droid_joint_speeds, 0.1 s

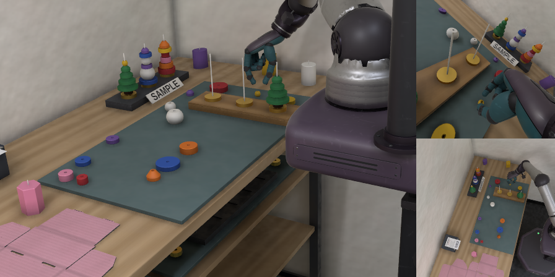R joints 48 65 -12 63 57 65 -101, 498 -397 900, -6 17 -98, 94 34 0, 7, tips 15 31 123, 16 63 124, 6 43 70, -9 40 62, -21 39 56. Torso joints 747. Base. Camera -330 1080 1504, 51 -75 -41, -84 -54 -7

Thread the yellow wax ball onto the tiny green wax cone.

[0.01, 0.06, 0.01, -0.08, -0.01, 0.00, 0.02, 0.86, 0.000, 0.000, 0.000, 0.000, 0.000, 0.000, 0.000, 0.000, 0.000, 0.000, 0.000, 0.000, 0.000, 0.000, 0.000, 0.000, 0.000, 0.000, 0.00]
